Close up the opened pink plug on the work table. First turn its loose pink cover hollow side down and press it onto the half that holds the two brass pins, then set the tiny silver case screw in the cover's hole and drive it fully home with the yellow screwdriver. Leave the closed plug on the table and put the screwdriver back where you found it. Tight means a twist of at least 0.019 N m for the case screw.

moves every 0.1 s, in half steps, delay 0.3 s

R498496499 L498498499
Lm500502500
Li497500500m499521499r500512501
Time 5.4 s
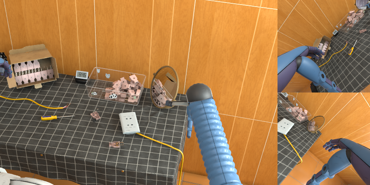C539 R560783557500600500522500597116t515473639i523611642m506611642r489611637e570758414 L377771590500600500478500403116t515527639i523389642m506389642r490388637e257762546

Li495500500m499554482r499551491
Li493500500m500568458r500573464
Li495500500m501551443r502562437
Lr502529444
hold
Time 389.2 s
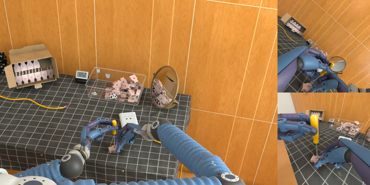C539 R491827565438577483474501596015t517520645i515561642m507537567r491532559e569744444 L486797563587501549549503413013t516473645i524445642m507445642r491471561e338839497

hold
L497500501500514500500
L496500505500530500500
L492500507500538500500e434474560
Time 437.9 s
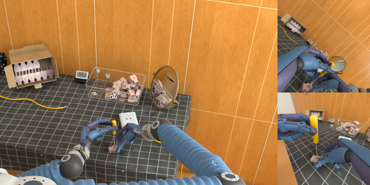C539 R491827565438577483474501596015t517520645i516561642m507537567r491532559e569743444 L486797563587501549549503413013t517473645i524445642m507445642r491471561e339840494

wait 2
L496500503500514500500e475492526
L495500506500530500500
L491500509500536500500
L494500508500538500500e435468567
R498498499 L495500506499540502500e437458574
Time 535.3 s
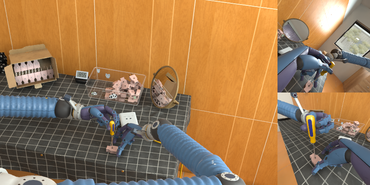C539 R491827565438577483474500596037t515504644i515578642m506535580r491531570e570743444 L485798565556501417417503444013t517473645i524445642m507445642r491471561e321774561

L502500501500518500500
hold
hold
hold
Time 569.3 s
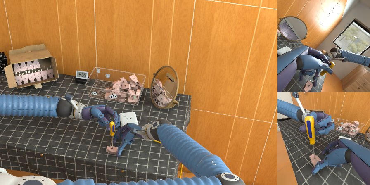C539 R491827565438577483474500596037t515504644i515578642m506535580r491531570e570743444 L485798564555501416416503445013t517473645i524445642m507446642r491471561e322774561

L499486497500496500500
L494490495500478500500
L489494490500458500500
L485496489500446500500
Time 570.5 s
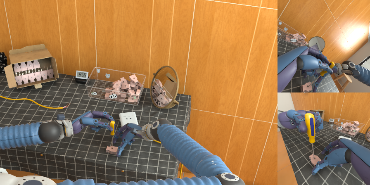C539 R491827565438577483474500596037t515504644i515578642m506535580r491531570e570744444 L484797563596503472472503404013t517473645i524445642m507446642r491471561e307808537

L502496481499426497500e626592345
L503494484499434497500e614554388
L503496488501452498500e585524432
L503498495501476498500e547510467
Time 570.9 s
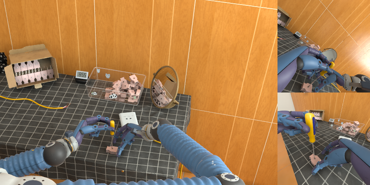C539 R491827565438577483474500596037t515504644i515578642m506535580r491531570e569744444 L484797562597502523523503403013t517473645i524445642m507446642r491471561e321834509

L501500498
L498500499501498498500
R498496499
hold
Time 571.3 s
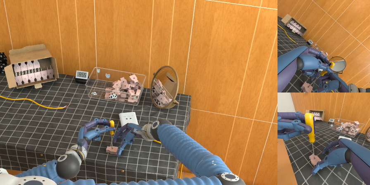C539 R491827565438577483474500596037t515504644i515578642m506535580r491531570e569743444 L484797562588501548548503412013t517473645i524445642m507446642r491471561e337841492

hold
hold
L498496499
hold
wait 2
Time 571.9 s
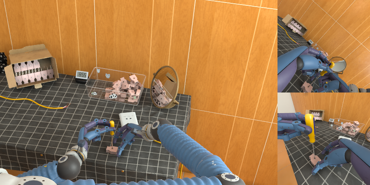C539 R491827565438577483474500596037t515504644i515578642m506535580r491531570e569744444 L484797562587501549549503413013t517473645i524445642m507446642r491471561e338841492

R499496497 L499498497
hold
L498498499
L498498499
L498500499
L498502499
hold
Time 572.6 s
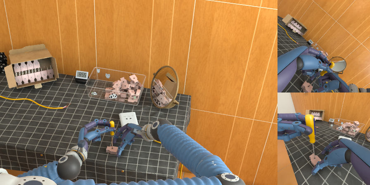C539 R491827565438577483474500596037t515504644i515578642m506535580r491531570e569744444 L484798562587501549549503413013t517473645i524445642m507446642r491471561e338841491

hold
hold
hold
hold
L497500501500512500500
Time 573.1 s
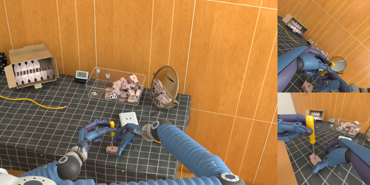C539 R491827565438577483474500596037t515504644i515578642m506535580r491531570e569744444 L484798562587501549549503413013t517473645i524445642m507446642r491471561e338841491

L496500503500522500500e460488539
L493500506500526500500
L493500506500528500500
L496500505499528502500
L497500507499528502500e455472554
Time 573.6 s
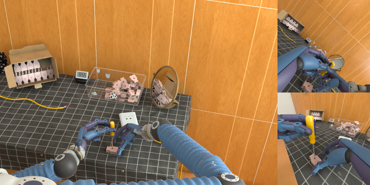C539 R491827565438577483474500596037t515504644i515578642m506535580r491531570e569744444 L484798562592500540540503408013t517473645i524445642m507446642r491471561e334840495

L497500505500528500500e456468557
L496500505500528500500
L496500505499528502500e466474539
L497500505499526502500e475482526
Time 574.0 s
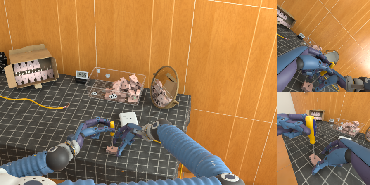C539 R491827565438577483474500596037t515504644i515578642m506535580r491531570e569744444 L484798562598501522522503402013t517473645i524445642m507446642r491471561e324836504

L498500504500518500500
hold
hold
hold
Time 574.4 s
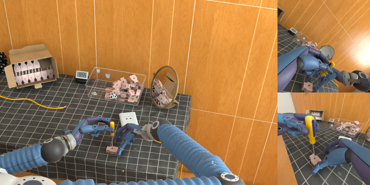C539 R491827565438577483474500596037t515504644i515578642m506535580r491531570e569744444 L484798562600501504504503400013t517473645i524445642m507445642r491471561e317831512

L497500501500512500500
L498500504500524500500
L498500508499528502500
L498500508499528502500
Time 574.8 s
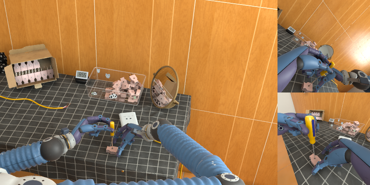C539 R491827565438577483474500596037t515504644i515578642m506535580r491531570e569744444 L484798562600501501501503400013t517473645i524445642m507445642r491471561e316830513

L499500506499530502500
L497500505500530500500
L499500506500530500500
L499500506499528502500
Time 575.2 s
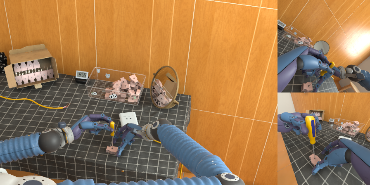C539 R491827565438577483474500596037t515504644i515578642m506535580r491531570e569744444 L484798563598501482482503402013t517473645i524445642m507445642r491471561e310821525

L498500504501518503500
hold
L496500498500502500500
hold
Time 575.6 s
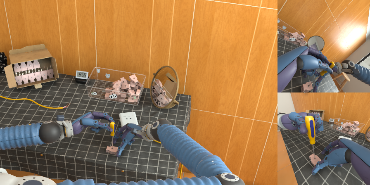C539 R491827565438577483474500596037t515504644i515578642m506535580r491531570e569744444 L484798563593501463463503407013t517473645i524445642m507446642r491471561e307809537

hold
hold
L499500502499512502500
L500500504499524502500
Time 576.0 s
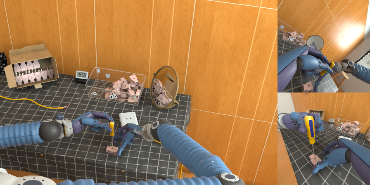C539 R491827565438577483474500596037t515504644i515578642m506535580r491531570e569744444 L484798563592501461461504408013t517473645i524445642m507445642r491471561e306807539

L501500507500528500500
L502500505500528500500
L502500505502528501500
L502500505501528503500
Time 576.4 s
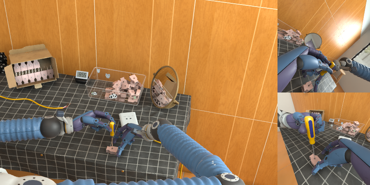C539 R491827565438577483474500596037t515504644i515578642m506535580r491531570e569744444 L484798563588501452452503412013t517473645i524445642m507445642r491471561e306801544

L502500505501528503500
L502500505499526502500
L499500502500518500500
hold
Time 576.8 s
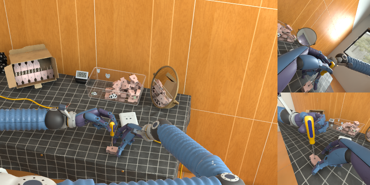C539 R491827565438577483474500596037t515504644i515578642m506535580r491531570e569744444 L484798563576501436436503424013t517473645i524445642m507445642r491471561e310788552

hold
L498500499
hold
hold
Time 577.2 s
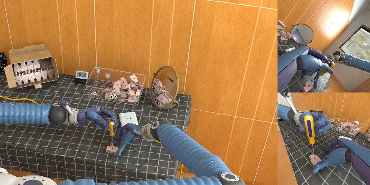C539 R491827565438577483474500596037t515504644i515578642m506535580r491531570e569744444 L484798564569501428428504431013t517473645i524445642m507445642r491471561e313781557

hold
L501500498499510502500
L504500502499522502500
L505500504502528501500
L503500504502528501500
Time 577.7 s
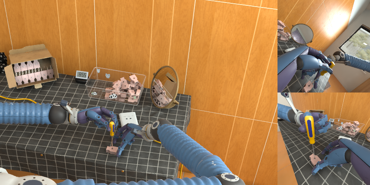C539 R491827565438577483474500596037t515504644i515578642m506535580r491531570e570744444 L484798564569501428428504431013t517473645i524445642m507445642r491471561e313781557

L504498502502528501500
L504500502499528502500
L504500502499528502500
L504500502502526501500
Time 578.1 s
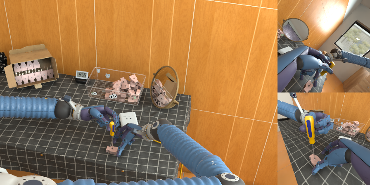C539 R491827565438577483474500596037t515504644i515578642m506535580r491531570e569744444 L485798564556501417417503444013t517473645i524445642m507445642r491471561e321774561

L502500501502518501500
hold
hold
hold
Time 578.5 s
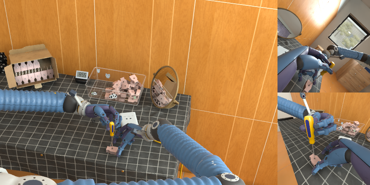C539 R491827565438577483474500596037t515504644i515578642m506535580r491531570e570744444 L485798564539501408408503461013t517473645i524445642m507445642r491471561e332769562

R498496499
L497500496500498500500
L495500496500488500500
L491500496500476500500
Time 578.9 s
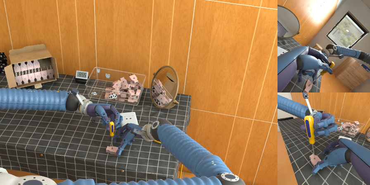C539 R491827565438577483474500596037t515504644i515578642m506535580r491531570e570744444 L485798564536502407407503464013t517473645i524445642m507445642r491471561e334768563

L491498496500470500500
L492498494500472500500
L497498496500482500500
L501496498
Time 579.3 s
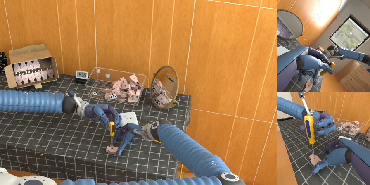C539 R491827565438577483474500596037t515504644i515578642m506535580r491531570e569744444 L485798564546501411411503454013t517473645i524445642m507445642r491471561e329770562

L501494498
L499490497
L499486497
L499484497500496500500
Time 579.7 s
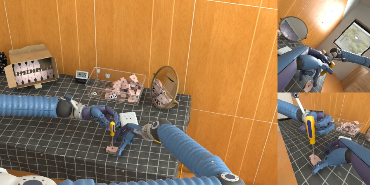C539 R491827565438577483474500596037t515504644i515578642m506535580r491531570e570744444 L485798564555501417417503445013t517473645i524445642m507446642r491471561e322773561

L494490495500478500500
L488496492500458500500
L485498489500446500500
L487496485501444498500
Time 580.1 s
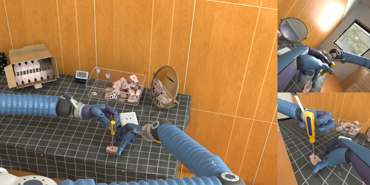C539 R491827565438577483474500596037t515504644i515578642m506535580r491531570e570744444 L485796564558501418418503443013t517473645i524445642m507446642r491471561e321772561

R498496499 L490498484501444498500
L492498485498444499500
L493498486498442499500e511640388
L495498482501436498500e533630383
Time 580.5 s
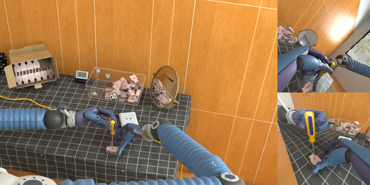C539 R491827565438577483474500596037t515504644i515578642m506535580r491531570e570744443 L484796563583502445445504417013t517473645i524445642m507446642r491471561e309788553

L496496480502428496500e559632364
L499494479500424496500e591634344
L501496478499422497500e618620334
L502496481499426497500e626590349
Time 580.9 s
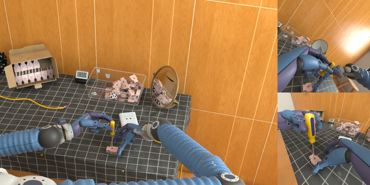C539 R491827565438577483474500596037t515504644i515578642m506535580r491531570e570744444 L484797563598503479479503402013t517473645i524445642m507446642r491471561e308815531

L503494484499436497500e618558376
L502498490501456498500e583530422
L501500494
hold
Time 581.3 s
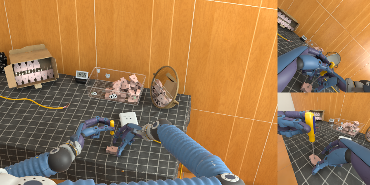C539 R491827565438577483474500596037t515504644i515578642m506535580r491531570e569744444 L484796562593502536536503407013t517473645i524445642m507446642r491471561e328838501

R497496501 L499500497
hold
hold
R499496497
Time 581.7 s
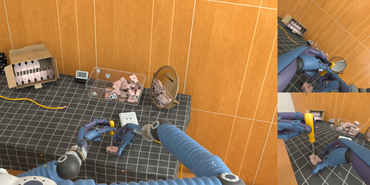C539 R491827565438577483474500596037t515504644i515578642m506535580r491531570e569744444 L484797562587501548548504413013t517473645i524445642m507446642r491471561e338841491

hold
L498496499
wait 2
L498498499
hold
L498500499
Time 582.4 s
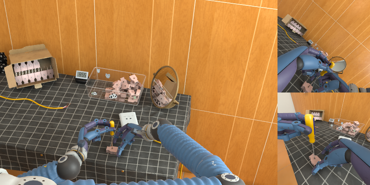C539 R491827565438577483474500596037t515504644i515578642m506535580r491531570e569744444 L484797561587501548548504413013t517473645i524445642m507446642r491471561e338842491

hold
L498500499
L498500499
hold
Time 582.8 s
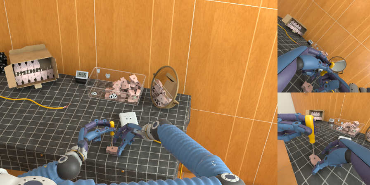C539 R491827565438577483474500596037t515504644i515578642m506535580r491531570e569744444 L484798561587501548548504413013t517473645i524445642m507446642r491471561e338842491

hold
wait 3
L497500501500510500500
L496500503500522500500
L493500506500526500500e452484546
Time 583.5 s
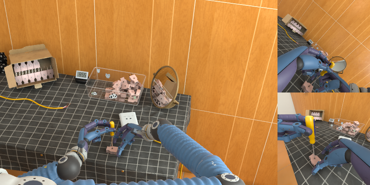C539 R491827565438577483474500596037t515504644i515578642m506535580r491531570e569744444 L484798562588501548548504413013t517473645i524445642m507446642r491471561e338842490

L495500506500528500500e452480550
R498496499 L495500506500528500500e454476551
L496500505500528500500e454472551
L496500505499528502500
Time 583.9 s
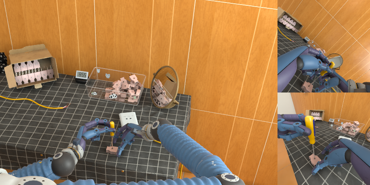C539 R491827565438577483474500596037t515504644i515578642m506535580r491531570e569744444 L484798562593501536536504407013t517473645i524445642m507446642r491471561e332840496

L497500507499528502500
L497500507499528502500e467476542
L497500505500526500500e474482527
L496500503500518500500
